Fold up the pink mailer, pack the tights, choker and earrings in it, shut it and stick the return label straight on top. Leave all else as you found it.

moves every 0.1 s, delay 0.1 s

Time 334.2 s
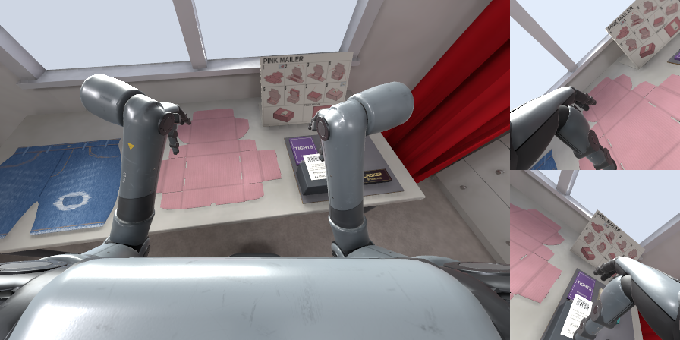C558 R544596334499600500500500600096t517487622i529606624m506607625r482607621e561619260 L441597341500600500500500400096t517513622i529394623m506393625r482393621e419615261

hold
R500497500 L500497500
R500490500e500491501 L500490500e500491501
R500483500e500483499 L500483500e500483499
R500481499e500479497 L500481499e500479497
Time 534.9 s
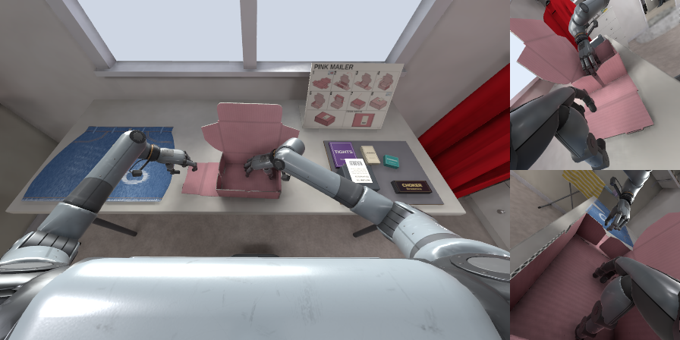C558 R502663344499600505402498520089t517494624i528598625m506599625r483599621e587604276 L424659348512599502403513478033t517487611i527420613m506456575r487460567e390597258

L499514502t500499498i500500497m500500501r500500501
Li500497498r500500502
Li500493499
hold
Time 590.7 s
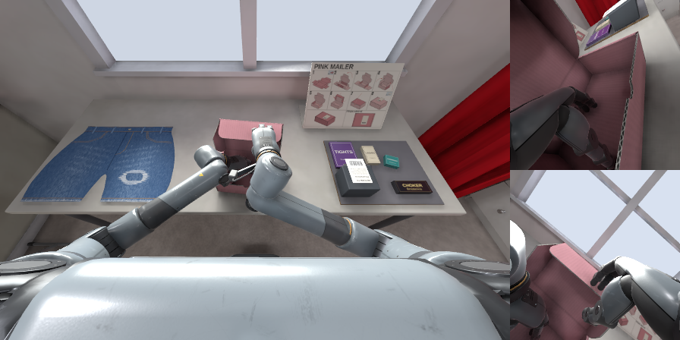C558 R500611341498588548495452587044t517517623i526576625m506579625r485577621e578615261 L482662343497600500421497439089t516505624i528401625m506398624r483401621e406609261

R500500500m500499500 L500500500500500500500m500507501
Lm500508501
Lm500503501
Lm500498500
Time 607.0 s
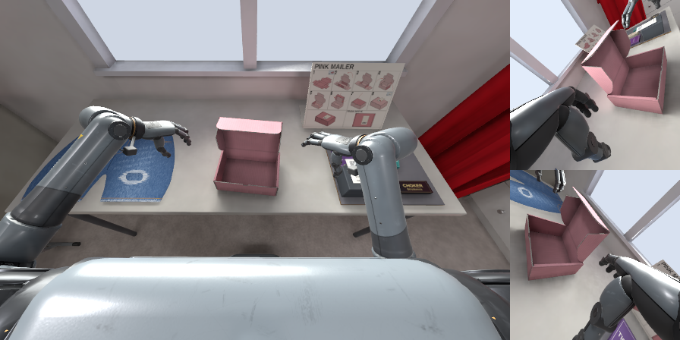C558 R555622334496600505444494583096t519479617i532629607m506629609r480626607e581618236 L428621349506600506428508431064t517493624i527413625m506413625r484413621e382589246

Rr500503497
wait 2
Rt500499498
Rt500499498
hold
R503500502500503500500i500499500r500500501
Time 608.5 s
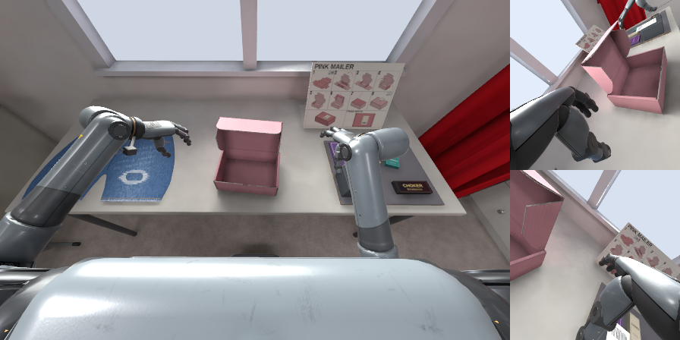C558 R568626344497600504497496600096t517466608i532628608m506630609r480628606e574620239 L428621349506600506428508431064t517493624i527413625m506413625r484413621e382589246

R521507517500527499500t500503502i500498501r500499501
R521506518500527500500t499506504i500496502m500498501r500498501e494499519
R521506518499527500500t499500500i500499501m500500501e503497521
R521506517499527500500t500503502i500497502m500499501r500498502e506495523
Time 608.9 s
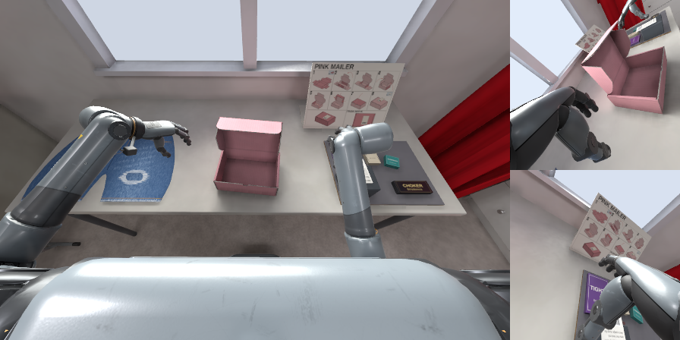C558 R577629352499600504538497592096t517469610i531626610m506628610r480627607e569621246 L428621349506600506428508431064t517493624i527413625m506413625r484413621e382589246

R521507517500528500500t500498499i500501500r500499501e500495525
R522506518500528500500t500500501i500499500r500498502
R521506518499527500500t500504503i500497502m500498501r500499501
R520507517499527500500t500500502i500498502m500496503r500498501e497491530
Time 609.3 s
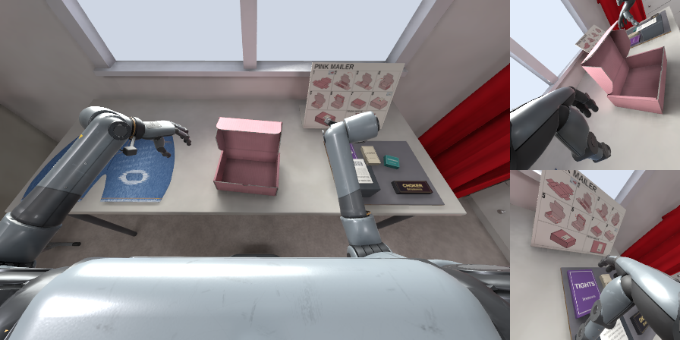C558 R586632360500600503573498568096t517469611i531625611m506627611r480625609e569619258 L428621349506600506428508431064t517493624i527413625m506413625r484413621e382589246

R520507517500527500500t500503501i500499500m500499500r500499501e500488530
R522508517500527500500t500498499i500501500m500500501r500499501e498486532
R521512517499527500500t500500501i500500501r500499501
R519517516499525500500t500504503i500497502m500498501r500498501
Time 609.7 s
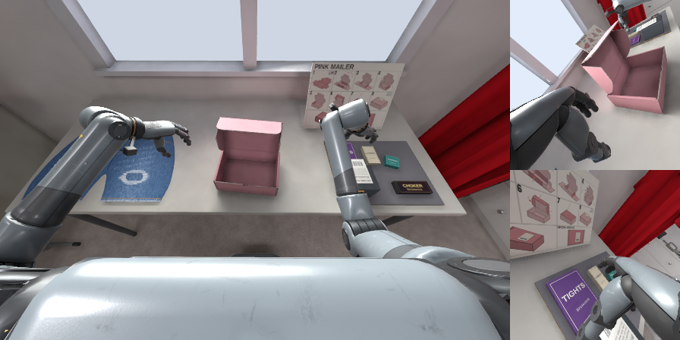C558 R595636367500600501594499533096t517471613i531623612m506625612r480624610e567614272 L428621349506600506428508431064t517493624i527413625m506413625r484413621e382589246

R516525514500521500500t500500501i500497502m500496503
R512531509500516500500t500503502i500497502m500498501
R507533504500508500500t500497498i500501500
R502531501t500501500i500499500m500499500
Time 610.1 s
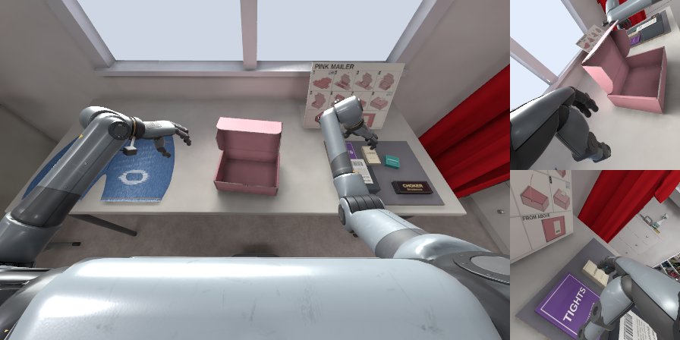C558 R602646373500600500600500501096t517473615i531621614m506623614r480622611e565607284 L428622349506600506428508431064t517493624i527413625m506413625r484413621e382589246

R500527500t500497499i500501500m500499501
R500519500t500499500
R500509500
R500502500
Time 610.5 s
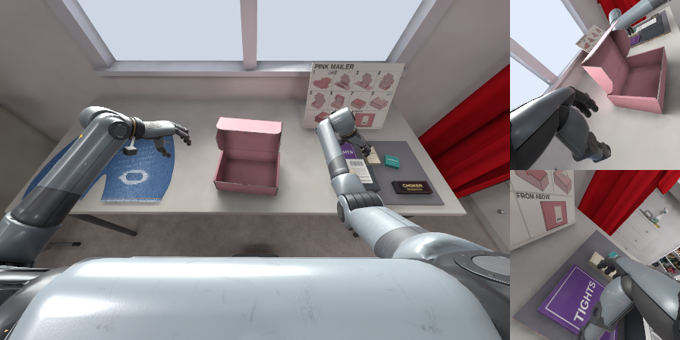C558 R603658374500600500600500499096t517472615i531621614m506622615r480622611e565606284 L428621349506600506428508431064t517493624i527413625m506413625r484413621e382589246

R500500499
hold
hold
R502502499
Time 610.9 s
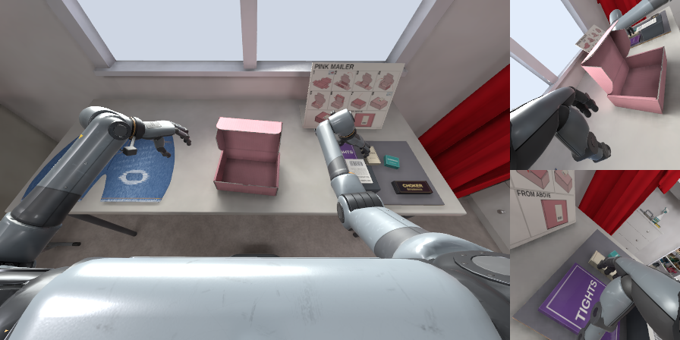C558 R603658374500600500600500499096t516471614i531622614m506622615r480622611e565606284 L428621349506600506428508431064t517493624i527413625m506413625r484413621e382589246

R503504498
R504504497
R503504498
R501504499
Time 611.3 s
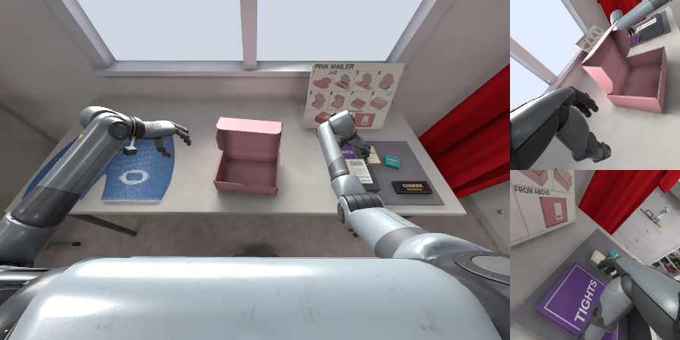C558 R604660373500600500600500499096t516471614i531622614m506622615r480622611e565607284 L428621349506600506428508431064t517493624i527413625m506413625r484413621e382589246

R500505499
R500506500
R500506500
R500505500
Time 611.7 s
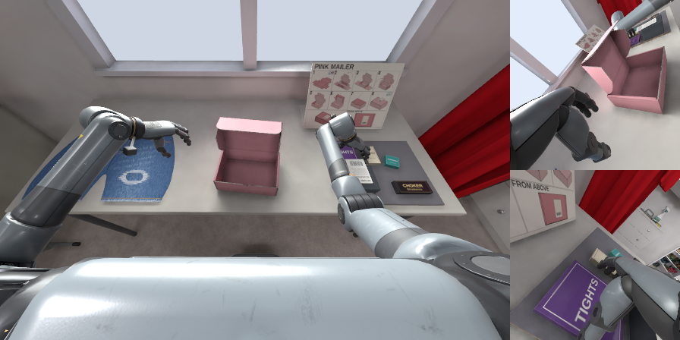C558 R604662373500600500600500499096t516471614i531622614m506622615r480622611e565607284 L428621349506600506428508431064t517493624i527413625m506413625r484413621e382589246

R500505500
R500505500
R500505500
R500505500
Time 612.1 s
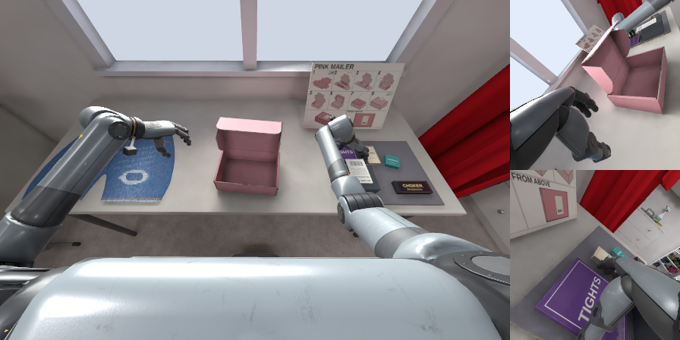C558 R604664373500600500600500499096t516471614i531622614m506622615r480622611e565607284 L428621349506600506428508431064t517493624i527413625m506413625r484413621e382589246

R500500500
hold
hold
hold
